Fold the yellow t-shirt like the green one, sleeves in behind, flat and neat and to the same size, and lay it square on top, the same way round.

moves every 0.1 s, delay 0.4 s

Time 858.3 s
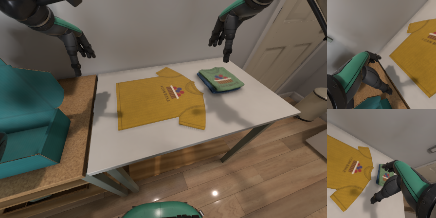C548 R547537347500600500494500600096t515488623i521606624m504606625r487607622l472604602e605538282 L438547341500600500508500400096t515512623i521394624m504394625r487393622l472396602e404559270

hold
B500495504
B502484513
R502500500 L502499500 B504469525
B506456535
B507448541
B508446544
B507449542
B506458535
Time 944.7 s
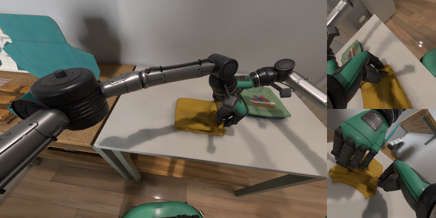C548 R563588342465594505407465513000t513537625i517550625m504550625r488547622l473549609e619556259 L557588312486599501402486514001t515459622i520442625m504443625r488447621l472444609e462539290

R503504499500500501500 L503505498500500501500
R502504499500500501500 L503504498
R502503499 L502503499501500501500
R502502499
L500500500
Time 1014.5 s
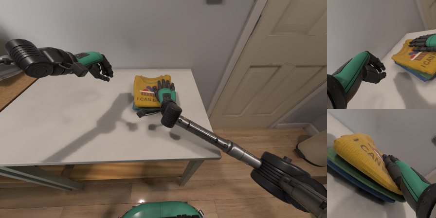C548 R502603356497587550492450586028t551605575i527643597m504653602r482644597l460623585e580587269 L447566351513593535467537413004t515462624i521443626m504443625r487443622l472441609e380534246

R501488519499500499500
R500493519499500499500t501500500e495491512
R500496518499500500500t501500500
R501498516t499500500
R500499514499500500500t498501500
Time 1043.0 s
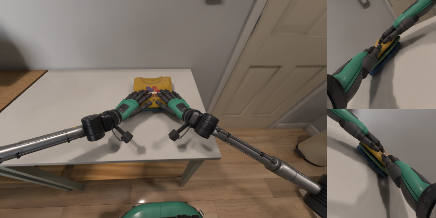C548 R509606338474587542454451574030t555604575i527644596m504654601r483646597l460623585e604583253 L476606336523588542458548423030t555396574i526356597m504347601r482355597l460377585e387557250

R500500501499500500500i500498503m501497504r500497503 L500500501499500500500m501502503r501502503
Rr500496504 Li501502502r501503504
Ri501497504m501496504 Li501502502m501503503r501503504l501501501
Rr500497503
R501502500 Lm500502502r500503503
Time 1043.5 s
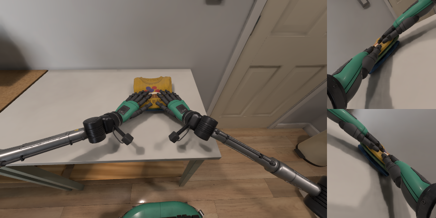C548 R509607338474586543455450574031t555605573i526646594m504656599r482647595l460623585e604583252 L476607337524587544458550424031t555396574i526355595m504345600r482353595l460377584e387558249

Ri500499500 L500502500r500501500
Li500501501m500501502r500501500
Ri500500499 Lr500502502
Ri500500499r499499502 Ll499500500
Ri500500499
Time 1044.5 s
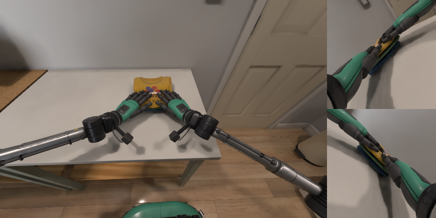C548 R509606338473586543455449573029t556604575i527643598m505653602r482645598l460623585e604582252 L477606337524587544458550424030t555396574i527357597m504347602r482355597l460377585e387558249

R501504500i501504493 L500504500m501501501
R501505500t499500500i501504491 L500505500l500500499
R500506500i501504491 L500505499
R500506500t499500500i500502494r500498502 L500506500498500501500i500501502
Ri499496506 L500506500m500502502l500499499
R501506500 L500506500
R500506500t500500501i499496508m501497504 Lm501503502l500499498
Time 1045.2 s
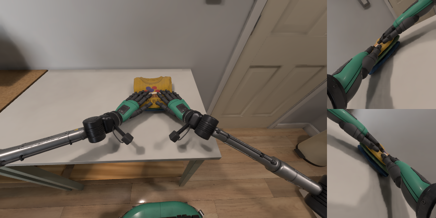C548 R510606338474587543454450574032t556604574i527647593m504654601r482645597l460623585e604582253 L477607337524587544458550424030t555396574i527357597m504346602r482355597l460377585e387558249

R500507500i500498504m501496505 L500506500r500503504l500499498
Ri500498503r501497504 L500507500
Rt500499501i500497503m501495506 Lt501500500m501503503l500499498
R501507501t501499501i500497503r501496504 Lr501504504l500499497
Ri500497503r501496504 L500507500i500503503m501503504l500499496
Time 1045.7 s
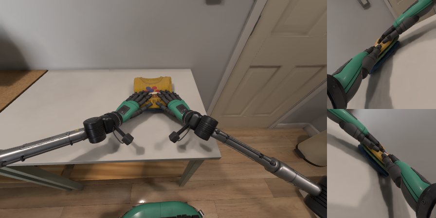C548 R509607338474586543454450573031t555604574i527645594m504655600r482646596l460623585e604583252 L477607337524586544458550424030t555396574i527356596m504346601r482354596l460376584e387559249

R501508500i500497504m501495506r501496504 Lr501504504l499498495
L499508500l499498495
Rt500499502 Lr501505505l500500498
Rm501494506r500496505 Lt500500501m500504505l500501502
Ri499496504 L500507500r501505506l501502504
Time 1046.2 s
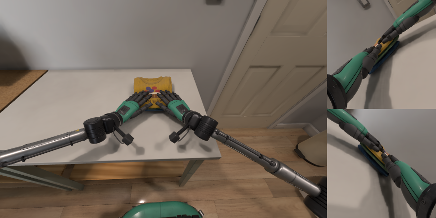C548 R509607338473586544455449573030t556604574i527644596m504654601r482645597l460623585e604583252 L477607337524586545458551425030t556396574i527356596m504346601r482354596l460376583e387559249

Rt501499501 Li500503504
Lt498500501l500502503
Rm501494506 Lt500500501i500504504r501506506l500502503
Ri500496504
Rt500499501r501495505 Lm501504505l500501503
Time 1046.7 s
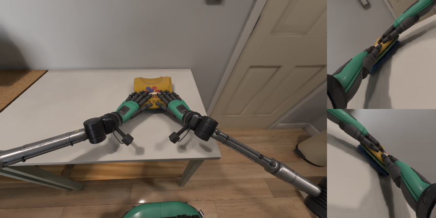C548 R509607338473586544455449573030t556604575i527644596m504654601r482645597l460623585e604583252 L477607337524586545458551425030t556396574i527356596m504346601r482354596l460376582e387559249

R500504501496501498500 L499503500t497499501r501505506
R500499501 L499498499496500502500
R501494501496500498500t500500501i499497504m501495506 L500492500495499502500t501500500
R501488501496500498500r500497503 L500486500t501500500
R502483501496501498500t499501499i499499502m501497503r500499501 L499482500497499501500t497499500i499501501m500501501r500502502l500500499
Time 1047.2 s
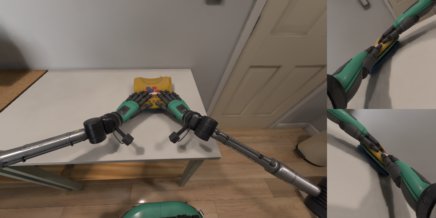C548 R509607338473586544455449573030t556604574i527643596m504653602r482645598l460623585e604583253 L477607337524586545458551425029t556396574i527357597m504346602r482355597l460377585e387559249

R502479501496501498500i500501499m500499501 L497478501497499501500t499500500i500498498m500499498r500500499l500499499
R506476503497501498500i500502497m499503497r499503497 L493476502497499502500t499499500i500497497m499497496r499497496
R511475505497502498500i500503497m499505495r499503497 L488476503497499502500t502500499r499496495
R515475506497502498500 L483476505497498502500
R518476507497502498500r500501499 L480476507497497502500m500499499
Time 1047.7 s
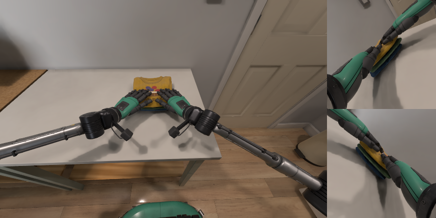C548 R510600338476589539455454576026t556604575i526641600m506648607r483641601l460623585e604580256 L476600336522589541459546422026t554396575i526360600m505350606r483360602l460378586e386553250

R520477508498503499500r500501499 L479477507497498501500
R520478508498503499500 L479479507497498501500t501501500
R519480509498502499500e510483505 L479480508498498501500
R518482510498502499500e509483504 L480482509498498501500t500500501e496486495
R518484510498502499500e507487503 L480484509498498501500e497487496
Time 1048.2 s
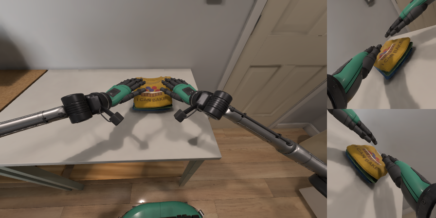C548 R517587341481591535456460580030t555604574i526644597m505653603r482644598l460623585e608572261 L468587339518591537460541418029t556396574i527357597m504347602r482356597l460377585e382544248

R518486510498502499500 L481486509498498501500
R516489509498501499500 L482489508498498501500
R515490509499501499500 L483490509499498501500
R513492507499501499500 L486492508
R511494506499501500500 L488494506499499501500
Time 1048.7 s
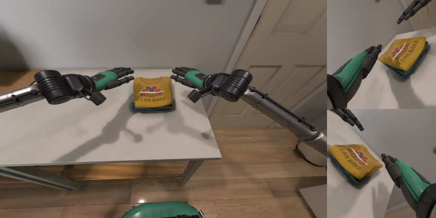C548 R526578346483593533459463583030t555604574i526644597m505653602r482645597l460623585e612566262 L458578342516593534462537415030t556396574i527357597m504347602r482356597l460377585e380538246

R506496504500501500500 L493496503
L497498501
hold
hold
R506498497499501500500 L495498498500499500500
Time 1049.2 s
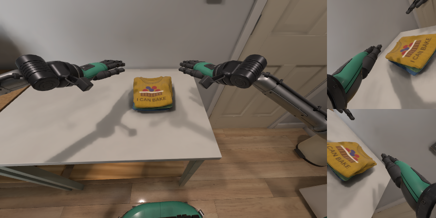C548 R534573350485594531460465585030t555604574i526644597m505653602r482645597l460623585e614561263 L449573347513594532464534413030t556396575i527357597m504347602r482356597l460377585e380535245

R512496494499503499500 L490496495499497500500
R516493491499504499500 L485494492499496500500
R519492490498504499500 L481493490498495501500
R522491489497505499500 L478492488498495501500
R524490488497506499500 L476491488497495501500
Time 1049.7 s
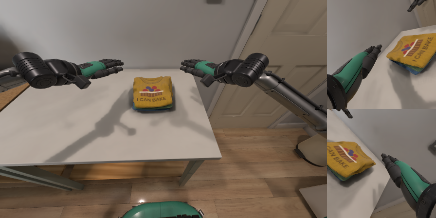C548 R536572349486594531461466586030t555604574i526644597m505653602r482645597l460623585e616560261 L447572346513594532465534413030t556396575i527357597m504347602r482356597l460377585e379535243

R525490487497506499500 L475490488497494501500
R525490487497506499500 L476490488497494501500
R524491488497505500500 L478491489498494500500
R522492489498505500500 L480492490498495500500
R517493491498504499500 L483494492498496501500
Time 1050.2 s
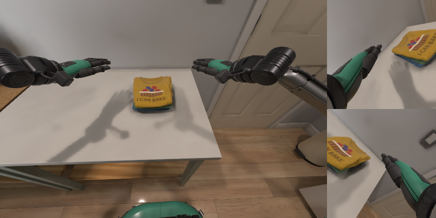C548 R548568344490595529469470590030t555604574i526644597m505653602r482645597l460623585e623552253 L436568340509595529473531409030t556396575i527357597m504347602r482356597l460377585e376533233

R513495493498503499500 L487495494498497501500
R508497497 L493497497
R503499499
hold
L500500500
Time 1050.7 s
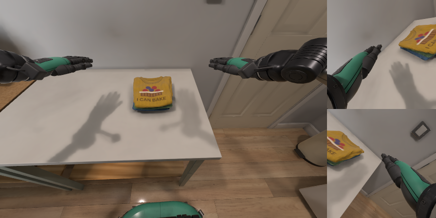C548 R559564338494596526477474594030t555604574i526644597m505653602r482645597l460623585e629540245 L425564335505596526482527405030t556396575i527357597m504347602r482356597l460377585e375531226

Ll500499498
Lt510507504i499504506m500502503
Lt523532520i497515515m500511510r501505506l501499499
Lt514562538i496524520m500525518r503516515l503504505
Lt481585545i496531521m500535518r504524518l507511511
Lt446583531m500531511r504528517l509514514
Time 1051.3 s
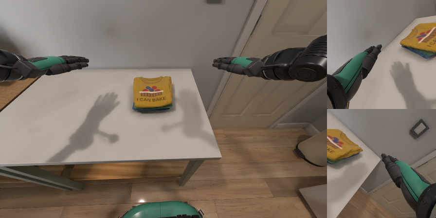C548 R560563337494597525477474594030t555604574i526644597m505653602r482645597l460623585e629539244 L424563334505596526482526405030t556396575i527357597m504347602r482356597l460377585e375531225

Lt450556513i498514507m500522506r502516508l507510509
Lt465528500r501513505l504505504
Lt486513497l502505503
Ri500501498 Lt492506498
Rt510493504i500497504m500498502
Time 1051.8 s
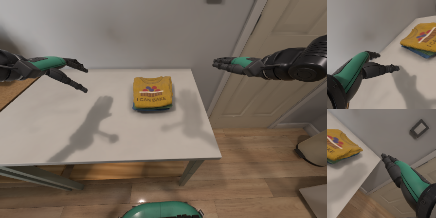C548 R560563337494597525477474594030t555604574i526644597m505653602r482645597l460623585e629539244 L424563334505596526482526405088t539492626i522392623m504386624r487384618l468389598e375531225

Rt523468520i497485515m499487511r501494506l501499501 Ll501502502
Rt515438538i496475521m499473518r503485513l504494507
Rt481415545i496473519m499465518r504477517l508488512
Rt440414531m500473511r504469517l509486513 Ll500499499
Rt449445513i498487506m500483505r503479511
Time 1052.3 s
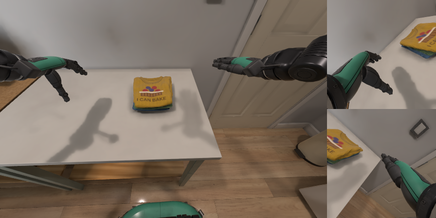C548 R560563337494597525477474594031t561600576i526641600m505652604r482645598l460623585e629539244 L424563334505596526482526405096t515512623i521394624m504393626r487393621l471396602e375531225

Rt467475501m500489502r501487505l503496504
Rt488488497r500495502l502496503 Ll501501501
Rt494494498
hold
Ll500499499
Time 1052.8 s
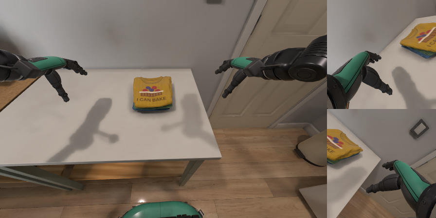C548 R560563337494597525477474594096t528499626i521609623m504613625r487612620l470609599e629539244 L424563334505596526482526405096t515512623i521394624m504393626r487393621l472396602e375531225

hold
hold
hold
hold
hold
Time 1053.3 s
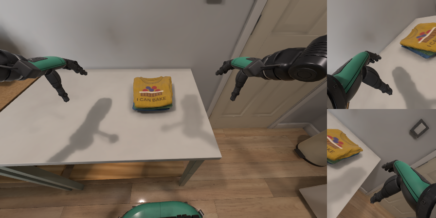C548 R560563337494597525477474594096t516488623i521606624m504606625r487607622l472605602e629539244 L424563334505596526482526405096t515512623i521394624m504393626r487393621l473398603e375531225

hold
hold
hold
hold
hold
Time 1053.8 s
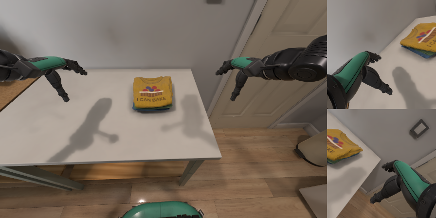C548 R560563337494597525477474594096t516488623i521606624m504606625r487607622l472605602e629539244 L424563334505596526482526405096t515512623i521394624m504393626r487393621l473399604e375531225

hold
hold
hold
hold
hold
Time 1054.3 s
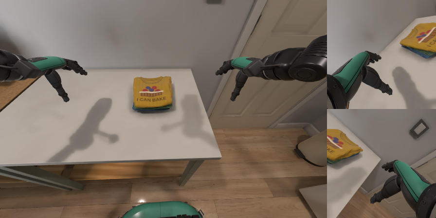C548 R560563337494597525477474594096t516488623i521606624m504606625r487607622l472605602e629539244 L424563334505596526482526405096t515512623i521394624m504393626r487393621l473399604e375531225

done
